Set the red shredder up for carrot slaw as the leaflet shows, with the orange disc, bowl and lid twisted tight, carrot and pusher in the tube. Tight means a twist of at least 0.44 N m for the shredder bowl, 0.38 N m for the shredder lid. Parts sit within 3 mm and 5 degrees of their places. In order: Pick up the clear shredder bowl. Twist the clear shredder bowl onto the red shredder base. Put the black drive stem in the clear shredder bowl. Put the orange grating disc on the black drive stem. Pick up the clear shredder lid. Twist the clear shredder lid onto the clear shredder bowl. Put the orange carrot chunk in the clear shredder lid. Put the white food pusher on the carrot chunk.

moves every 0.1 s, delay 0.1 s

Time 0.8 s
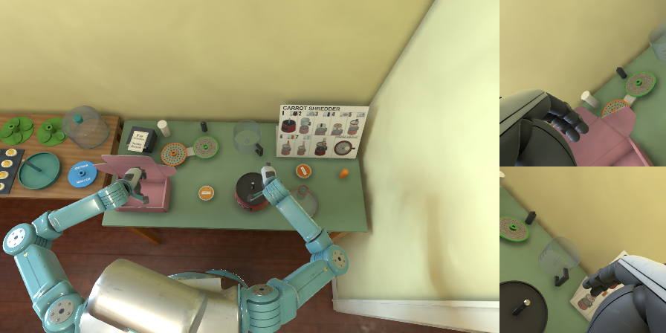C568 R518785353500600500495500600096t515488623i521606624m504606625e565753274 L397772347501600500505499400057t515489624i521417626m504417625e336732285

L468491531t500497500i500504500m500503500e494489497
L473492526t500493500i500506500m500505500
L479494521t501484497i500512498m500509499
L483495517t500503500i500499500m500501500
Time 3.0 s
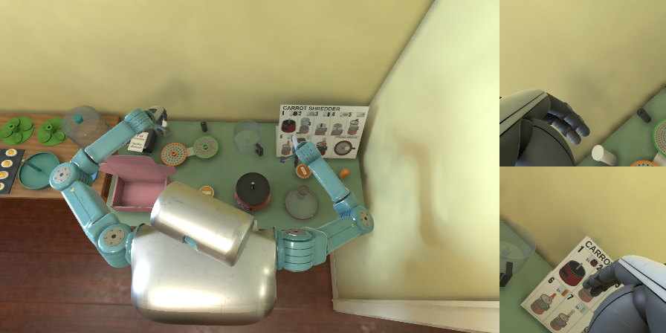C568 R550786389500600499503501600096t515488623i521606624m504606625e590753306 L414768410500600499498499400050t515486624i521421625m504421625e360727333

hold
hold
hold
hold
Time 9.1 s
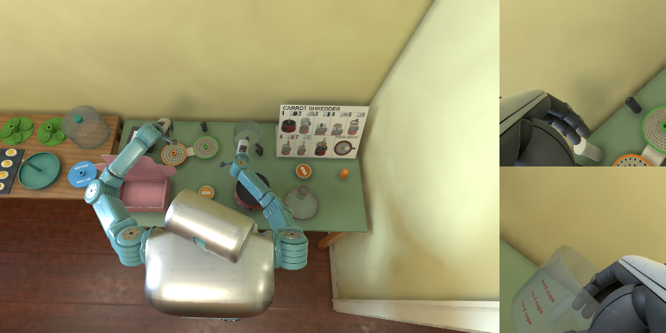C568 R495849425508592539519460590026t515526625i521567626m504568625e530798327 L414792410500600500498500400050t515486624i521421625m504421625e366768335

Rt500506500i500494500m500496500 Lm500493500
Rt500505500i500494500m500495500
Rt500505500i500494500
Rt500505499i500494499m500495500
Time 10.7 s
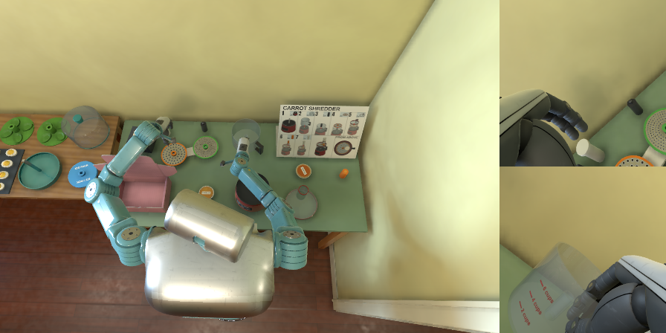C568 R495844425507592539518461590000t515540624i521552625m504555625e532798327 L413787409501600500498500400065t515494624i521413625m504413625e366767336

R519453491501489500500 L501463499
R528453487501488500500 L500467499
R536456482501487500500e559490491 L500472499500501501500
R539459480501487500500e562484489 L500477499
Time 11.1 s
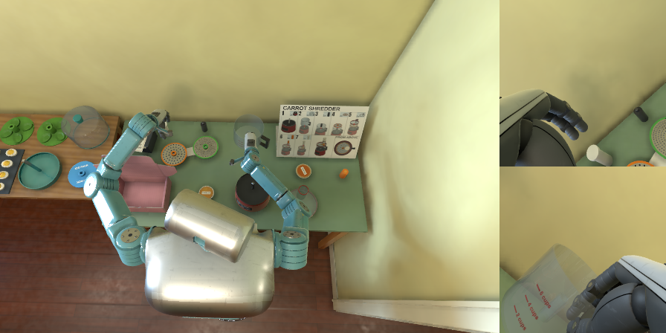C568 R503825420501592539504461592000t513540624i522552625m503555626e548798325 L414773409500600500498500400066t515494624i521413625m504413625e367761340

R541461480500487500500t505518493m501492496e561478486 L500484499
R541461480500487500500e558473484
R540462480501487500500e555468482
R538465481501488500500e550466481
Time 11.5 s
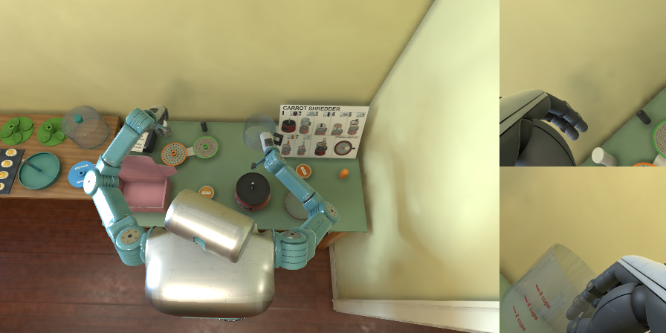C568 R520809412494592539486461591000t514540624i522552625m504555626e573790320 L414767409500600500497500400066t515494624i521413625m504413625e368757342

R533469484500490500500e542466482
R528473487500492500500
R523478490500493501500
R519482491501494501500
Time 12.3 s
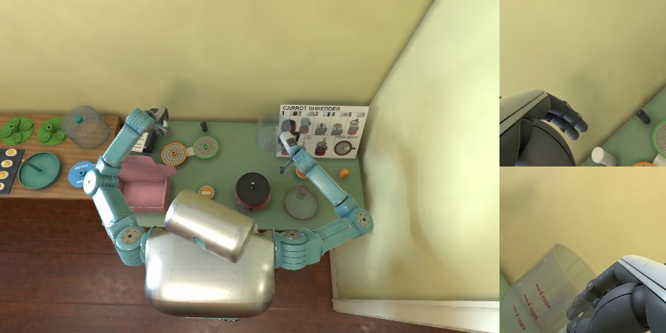C568 R536794403487592537470461587000t514540624i522552625m504555626e596770309 L414768409500600500497500400066t515494624i521413625m504413625e368757342

hold
B499500501
B492501505
B479503513
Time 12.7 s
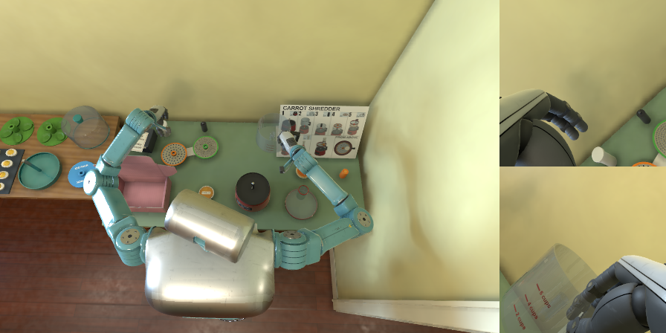C568 R536794403487592537470461587000t514540624i522552625m504555626e596770309 L413768409500600500497500400066t515494624i521413625m504413625e368757342

B465504522
R498496495502500500500 B454505530
B446505536
Rt507518493m501492495 B440505539
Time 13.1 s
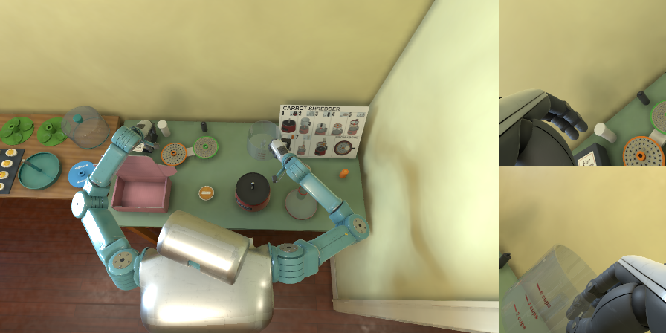C568 R524794391485592536464461584000t514540624i522552625m504555626e592770303 L401768388500600500505500400066t515494624i521413625m504413625e362757322

B438506540
B441506539
B446505536
B454504530
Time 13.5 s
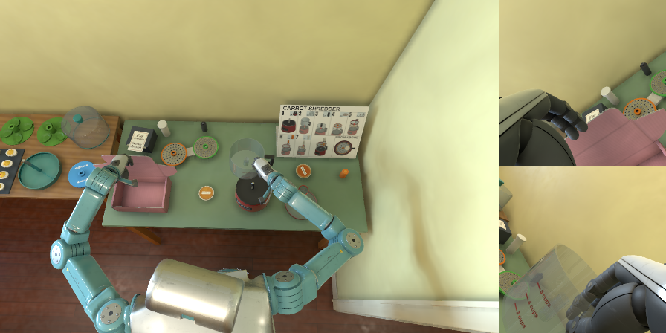C568 R507794369480592535454460579000t515540624i522552625m505555625e585770290 L386767352500600500517500401066t515494624i521413625m504413625e355757282

B465504523
B478502515
B491501506
hold
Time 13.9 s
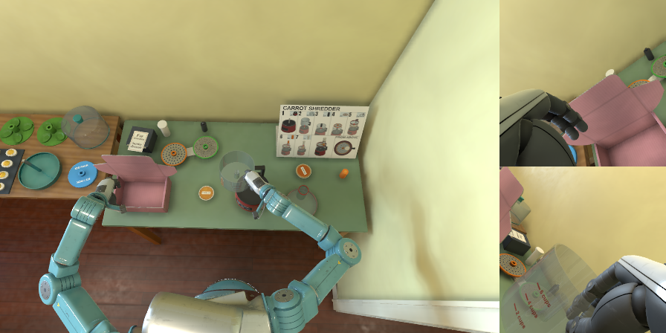C568 R500793358478592533449460576000t515540624i522552625m505555625e582770282 L380767332500600500523500403066t515494624i521413625m504413625e353757257

hold
hold
hold
hold
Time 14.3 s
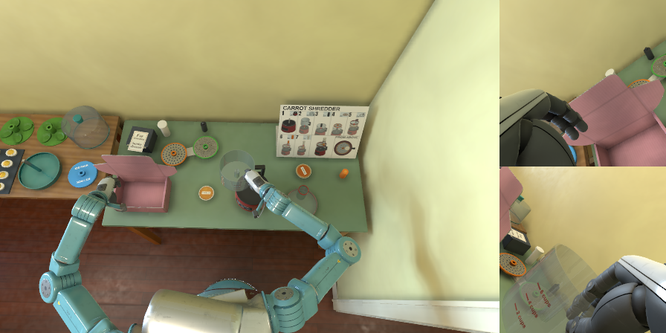C568 R500794359478592533449460577000t515540624i522552625m505555625e582770283 L380768334500600500522500403066t515494624i521413625m504413625e353757257

hold
hold
R510499497500497500500t507518493i497488495
R522499494501493500500
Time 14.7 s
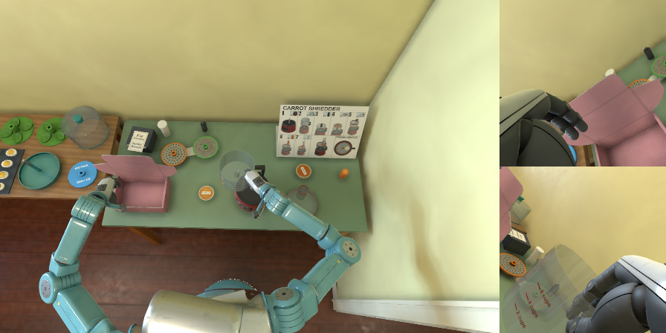C568 R500794359478592533449460576000t515540624i522552625m505555625e582770282 L380768334500600500522500403066t515494624i521413625m504413625e353757257

R531499493501490500500
R534499492500489501500t508518493i500489496
R532500493500490501500
R527501495501492501500
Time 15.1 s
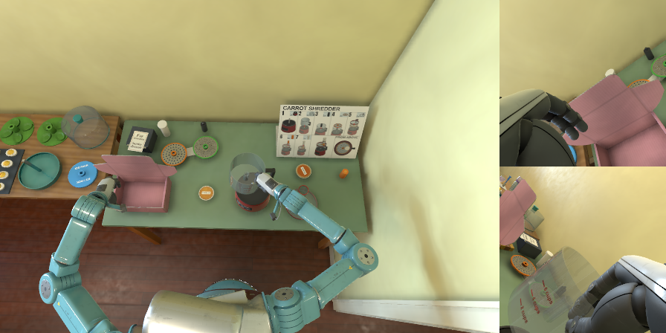C568 R513794355474592530439460569000t516540624i520553625m505554624e591759276 L380768333500600500522500403066t515494624i521413625m504413625e353757257

R518506497501493500500
R511511498500494500500t506519493i499488495m500494497
R505508499
R502503499
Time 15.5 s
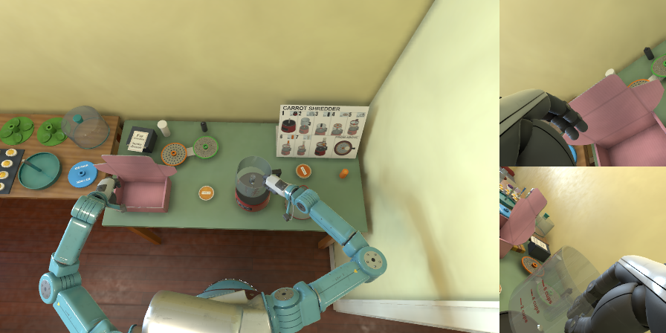C568 R520797354471592527433460563000t516540625i521552626m505554624e595753272 L380768333500600500522500403066t515494624i521413625m504413625e352757257

hold
hold
hold
R498499499502500497500
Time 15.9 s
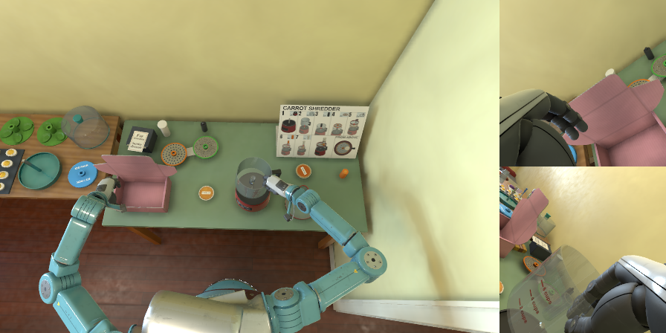C568 R520797354471592527433460562000t516540625i522552625m505554625e595753272 L380768333500600500523500403066t515494624i521413625m504413625e353757257

R497499499504500493500
R497503499505500494500
R497507499504500496500
R499510499
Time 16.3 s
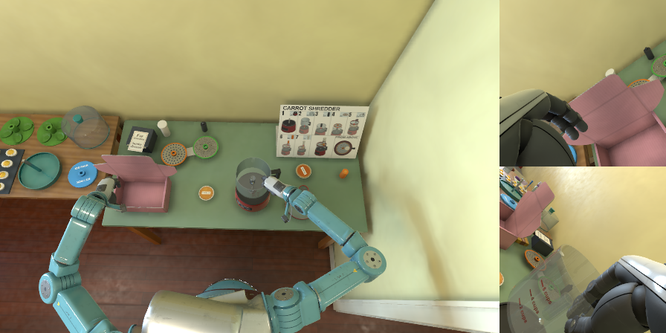C568 R519798354478592531430463561000t516540625i522552625m505554625e595753272 L380768333500600500523500403066t515494624i521413625m504413625e353757257

R500510500t505519493
R500509500
R500508500
hold
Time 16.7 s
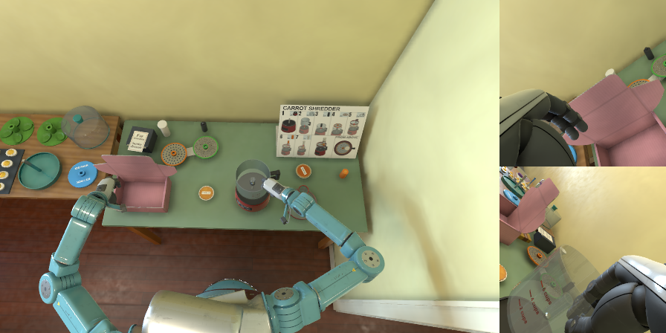C568 R519803354479592532429463560000t516540625i522552625m505554625e594755272 L380768333500600500522500403066t515494624i521413625m504413625e353757257

R500501500
hold
hold
R500504500
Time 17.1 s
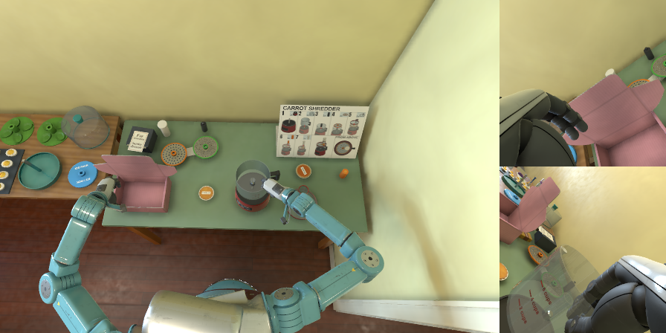C568 R519804354479592532429463560000t516540625i522552625m505554625e594755272 L380768333500600500522500403066t515494624i521413625m504413625e353757257

R500509500
R500514499
R499516500
R500518500
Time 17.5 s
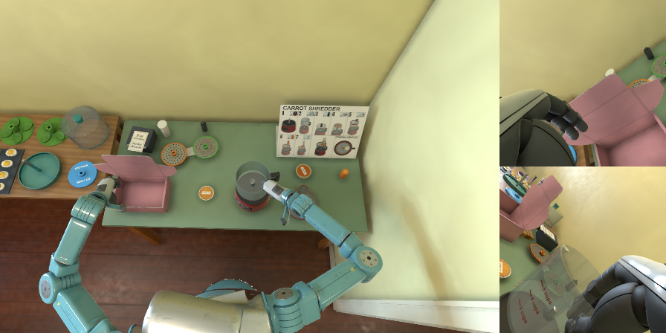C568 R519808354479592532429463560000t516540625i522552625m505554625e594757272 L380768333500600500522500403066t515494624i521413625m504413625e353757257

R500518500
R500516499
R500514499
R500511500
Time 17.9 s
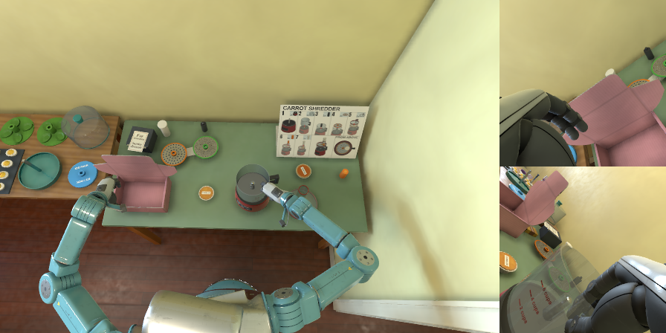C568 R519815354479592532429463560000t516540625i522552625m505554625e592760273 L380768333500600500522500403066t515494624i521413625m504413625e353757257

R500509500
hold
hold
R499502500
hold
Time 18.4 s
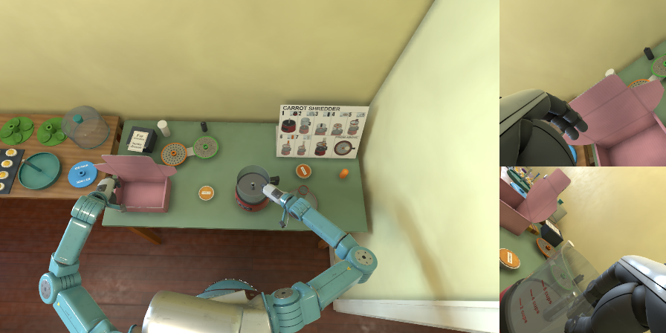C568 R519818354479592532429463561000t516540625i522552625m505553625e592762273 L380768333500600500522500403066t515494624i521413625m504413625e353757257

hold
R495502497500505500500t504519492m500495497
R492502494500511500500e495526487
R490502493500516501500
R490502494500518501500
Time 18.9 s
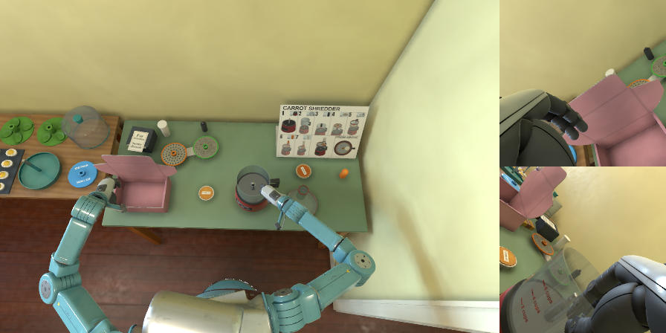C568 R517818352483593533436464567000t516540625i522552625m504553624e591766271 L380768333500600500522500403066t515494624i521413625m504413625e353757257

R489502494501520500500
R488502494501520500500
R488502495501521500500
R487501496501520500500
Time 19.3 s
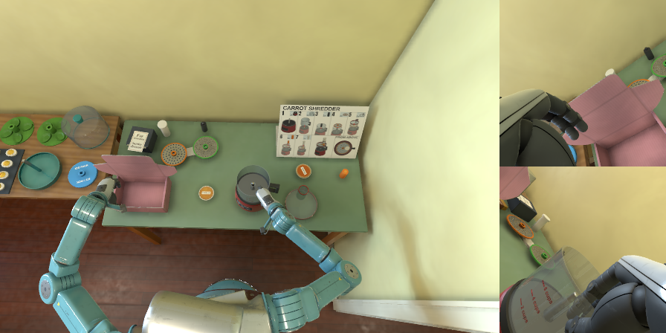C568 R513819350492593537456464582000t516540624i522552625m504553624e584783264 L380768333500600500522500403066t515494624i521413625m504413625e353757257

R486501496500520501500
R486501497500519501500
R486501498501518500500
R487501499501516500500
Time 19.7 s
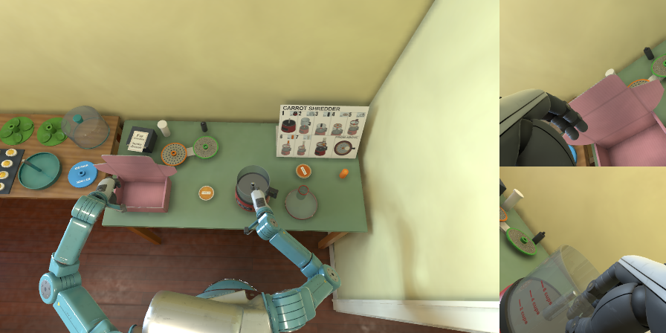C568 R509819348502593538481464591000t515540624i522552625m504554624e570797262 L380768333500600500523500403066t515494624i521413625m504413625e353757257

R488501499500513500500
R489501500500511500500e475511505
R491501500501509500500e479508505
R493501500501505500500e487504503
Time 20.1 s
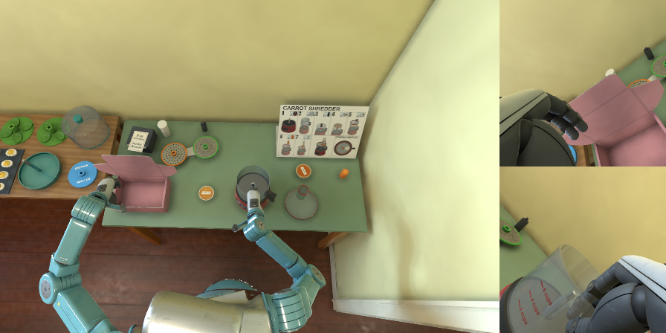C568 R506819348509593537498463593000t515540624i521552625m504554625e557804263 L380768333500600500522500403066t515494624i521413625m504413625e353757257

hold
hold
hold
R492501501500502500500
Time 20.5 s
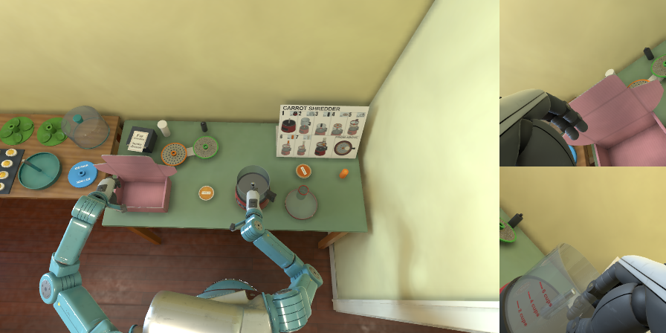C568 R506819348511592537501463593000t514540624i521552625m504554625e555805263 L380767333500600500522500403066t515494624i521413625m504413625e353757257

R491501501500505500500
hold
Rt508519493
hold
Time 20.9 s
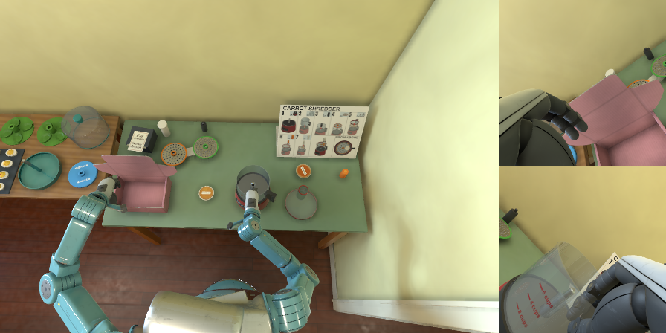C568 R506819348513592536506463593000t513540624i521551625m504555625e552806264 L380767333500600500522500403066t515494624i521413625m504413625e353757257

hold
R499499500500500500500t510519493
hold
R498500501
hold
R500499500
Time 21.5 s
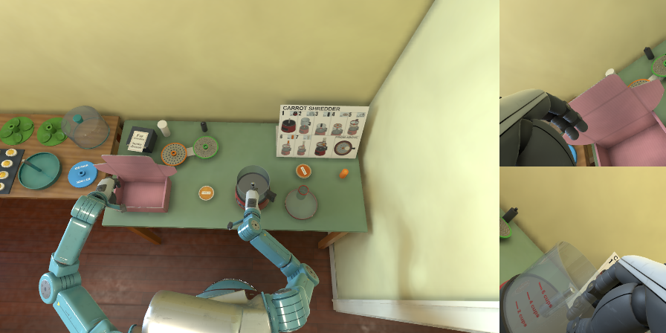C568 R506819348514593535506464593000t514540624i521551625m504555625e552806264 L380768333500600500523500403066t515494624i521413625m504413625e352757257

hold
hold
hold
R500499500
hold
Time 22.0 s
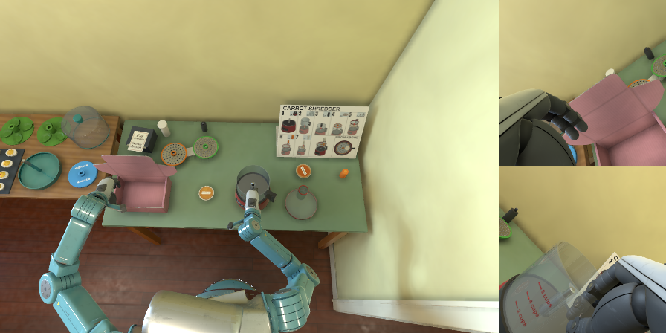C568 R506819348513593535506464593000t514540624i522551625m504555625e552806263 L380768333500600500523500403066t515494624i521413625m504413625e352757257

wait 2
R500500500500500500500t507515494i499491496m500494497
R496501500t503506498i499497498m500498499
R492501501t500499500i500501500m500501500
R492501501501499501500i500501500
R494501501t502499500i500502500m500502500
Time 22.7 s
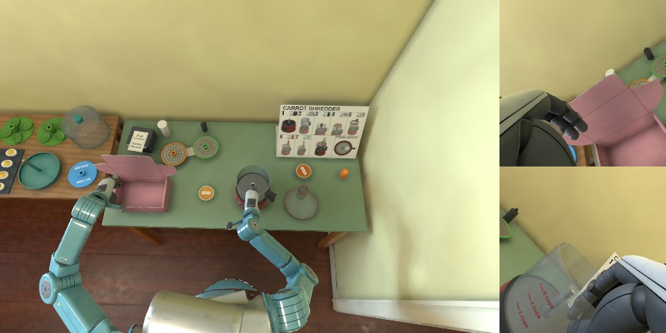C568 R505819348513593535506464593001t512538624i521553625m504556625e551806264 L380767333500600500522500403066t515494624i521413625m504413625e353757257

Rt502499500i500502500m500503500
Rt503496500i500506500m500506500
Rt503490499i500512500m500510500
Rt503483499i500516500m500514500
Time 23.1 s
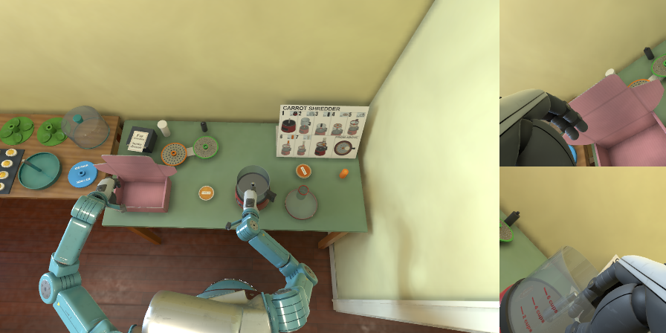C568 R504819348512592536505463593009t514534625i522557625m504560625e551806264 L380768333500600500523500403066t515494624i521413625m504413625e352757257

Rt501483499i500518500m500517500
Rt500487500i500514500m500513500
Rm500507500
hold
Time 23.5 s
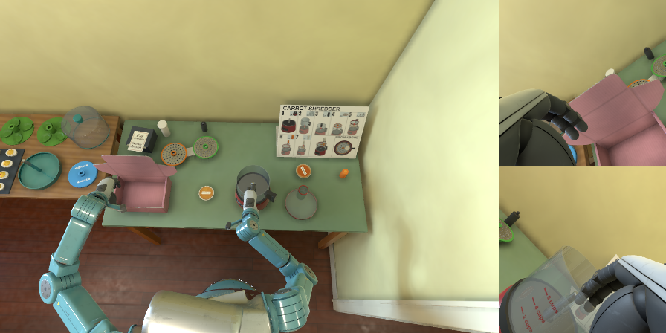C568 R504819348512592536505463593047t516516624i522577625m504579625e551806264 L380768333500600500522500403066t515494624i521413625m504413625e353757257

hold
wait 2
R500499500
R500490500
R500478500
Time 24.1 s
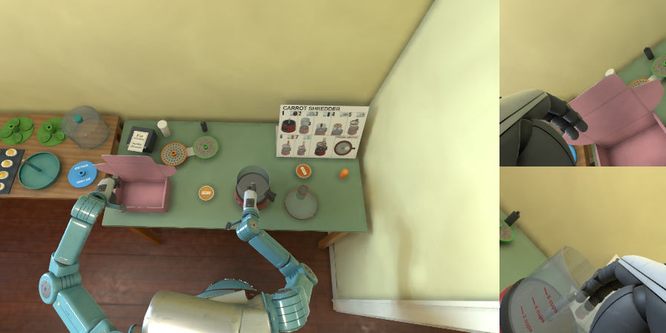C568 R504819348512592536505463593050t515514624i522579625m504579625e551806264 L380768333500600500522500403066t515494624i521413625m504413625e353757257

R502466500499500500500
R505461502498499500500
R520467508496496501500
R537477514494493502500e530482513
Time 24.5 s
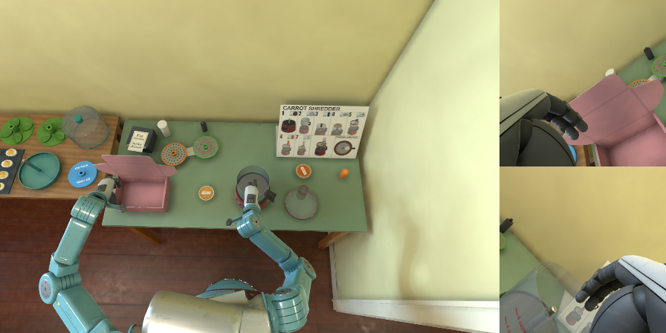C568 R505805349512593535504465593050t515514624i522579625m504580625e549805269 L380768333500600500523500403066t515494624i521413625m504413625e353757257

R548487518493492502500e540479506
R551495519492492502500
R551499519492492502500
R551499518493492501500
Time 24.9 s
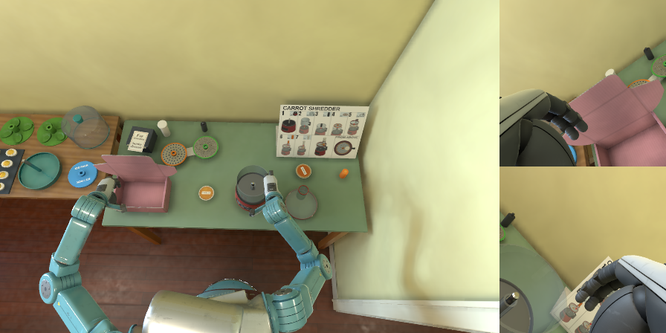C568 R525800356506597525494475597050t515514624i522579625m504580625e563797272 L380768333500600500522500403066t515494624i521413625m504413625e353757257

R548499517493493501500
R543500516494494501500
R535499514495495501500
R529499511496496501500
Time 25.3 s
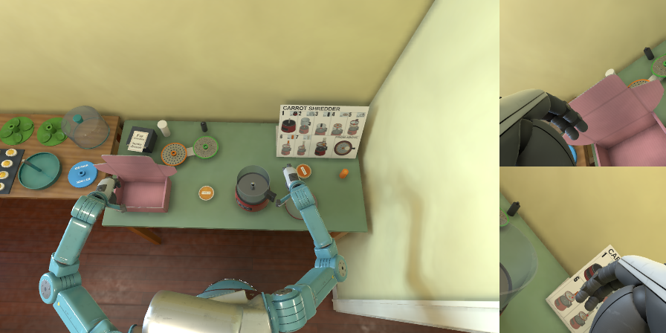C568 R544800362502599517485484598050t515514624i522579625m504580625e575788272 L380768333500600500522500403066t515494624i521413625m504413625e352757257

R524500509497497501500
R520500507497497500500
R512500505
R504500502
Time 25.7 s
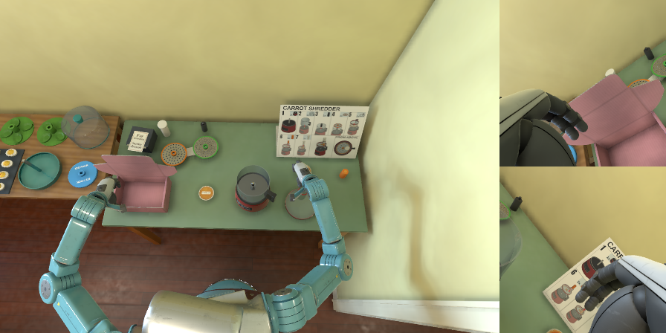C568 R553800366501599512480489597050t515514624i522579625m504580625e579783273 L380768333500600500522500403066t515494624i521413625m504413625e352757257

hold
hold
hold
B502500502
B510502510
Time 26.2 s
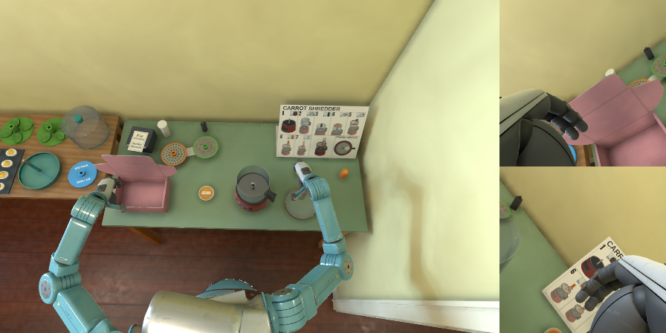C568 R553800366501599512480489597050t515514624i522579625m504580625e579783274 L380768333500600500522500403066t515494624i521413625m504413625e353757257

B521504522
B533506534
B544508545
B552510554
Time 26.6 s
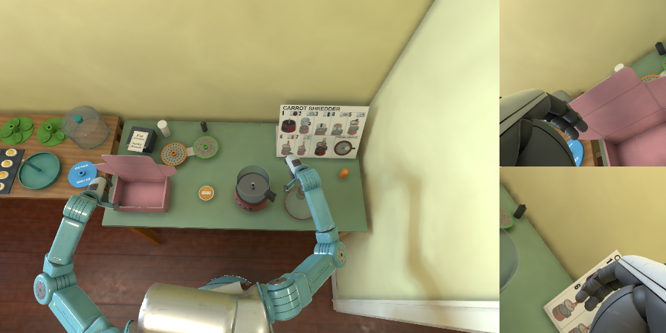C568 R541800378500599512474488596050t515514624i522579625m504580625e572783288 L370767335499600500528500404066t515494624i521413625m504413625e347757257

B558511560
B561512564
B563513566
B563513566
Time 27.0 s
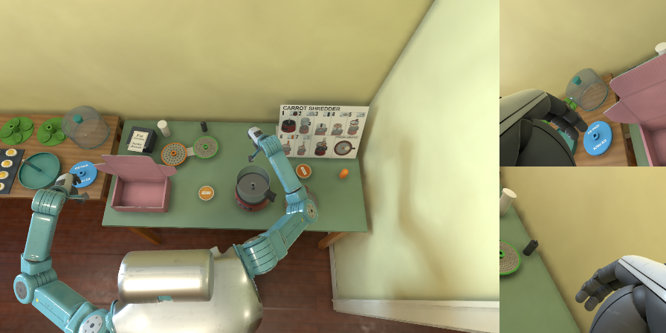C568 R501800410498599511458489590050t515514624i522579625m504580625e547783327 L340768338500600500545500411066t515494624i521413625m504413625e331757257

B560512563
B555511558
B548510550
B540508541
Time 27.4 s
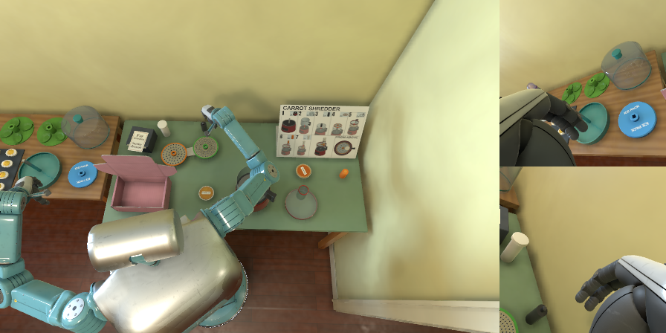C568 R451800437496599511441489580050t515514624i522579625m504580625e512783363 L306768335500600500561500421066t515494624i521413625m504413625e314757254

B529505531
B518503519
hold
hold
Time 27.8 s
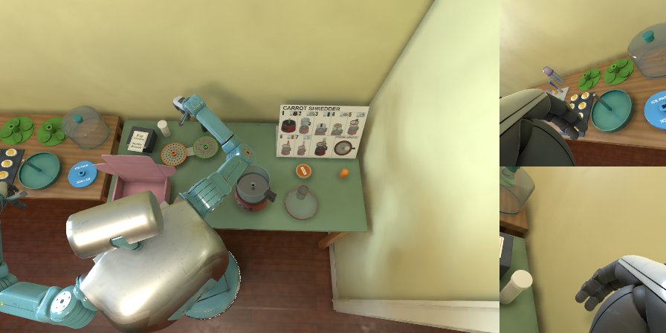C568 R423800446495599510434489574050t515514624i522579625m504580625e492783379 L289768331500600500569500427066t515494624i521413625m504413625e305757250

hold
hold
hold
hold
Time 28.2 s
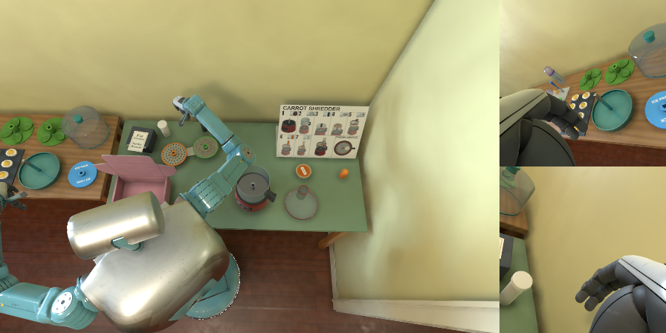C568 R424800446495599511434489574050t515514624i522579625m504580625e492783379 L290767330500600500568500427066t515494624i521413625m504413625e305757250

hold
R501501501
R504510505499499500500
R508520510498499499500
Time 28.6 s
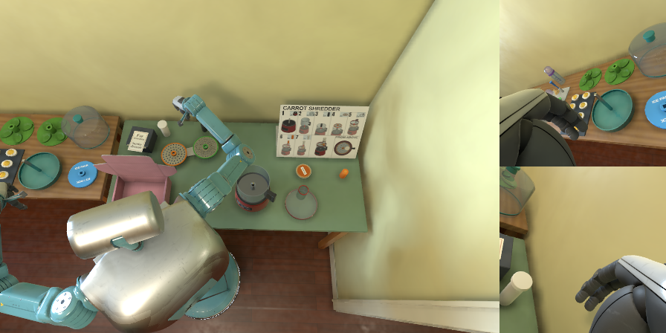C568 R424800446495599511434489574050t515514624i522579625m504580625e492783379 L290768330500600500568500427066t515494624i521413625m504413625e305757250

R513529515498498499500
R515535518498497499500
R517541521497497498500
R518544522497497498500
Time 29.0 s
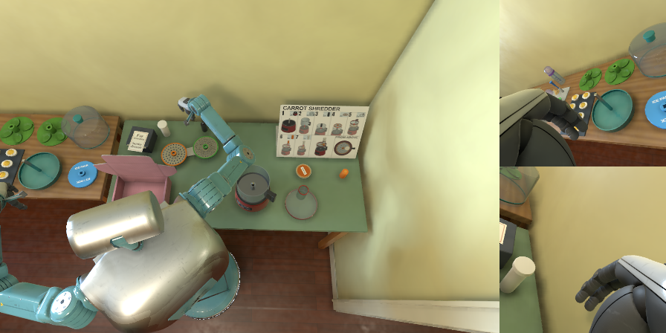C568 R429811451496600507431492572050t515514624i522579625m504580625e492784378 L290768330500600500568500427066t515494624i521413625m504413625e305757250

R518542521497497498500
R516539519498497498500
R513533515498498498500
R509529511498498499500
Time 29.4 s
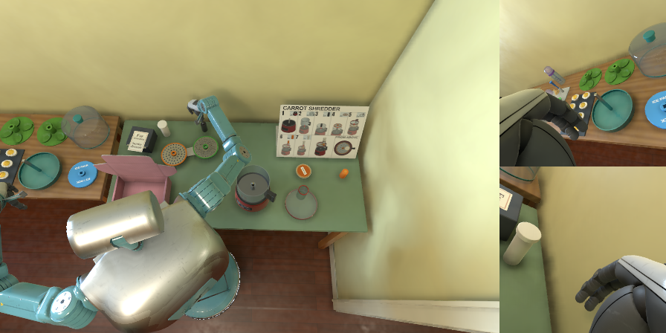C568 R436828460498600503428497569050t515514624i522579625m504580625e488784380 L290768330500600500569500427066t515494624i521413625m504413625e305757250

R506524507
R504519505500499499500
R502511502
hold
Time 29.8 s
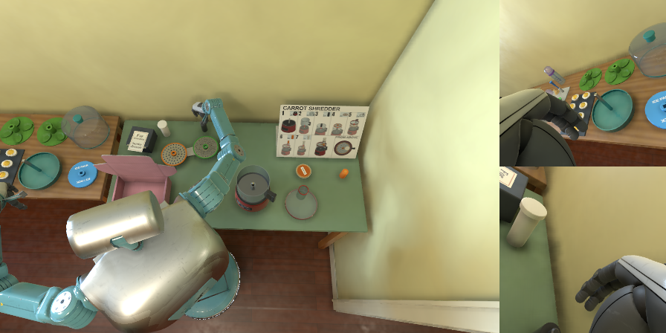C568 R439839463499600500426499568050t515514624i522579625m504580625e482784382 L290768330500600500569500427066t515494624i521413625m504413625e305757250

hold
hold
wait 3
R501500500
hold
